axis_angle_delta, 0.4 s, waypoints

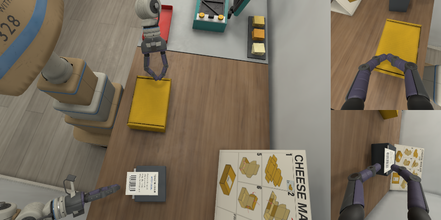R 388 -446 94, 83 41 -39, 40 5 91, 23, tips 0 -20 146, 0 19 146. L 481 -23 146, 19 -64 -75, -96 -29 0, 0, tips 0 9 146, 0 -4 147. Base. Camera 567 -358 724, -6 33 -94, 99 13 -2

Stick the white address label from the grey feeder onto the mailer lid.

right position: 3.5 1.7 -1.6; rotation: -0.13 0.71 -0.69 0.1; gripper: 1.1; thumb: 0.0 0.5 0.0; index: 0.0 -0.6 0.0
left position: 0.1 0.0 0.0; thumb: 0.0 -0.2 -0.1; index: 0.0 0.5 -0.2
base: 0.0 0.0 0.0
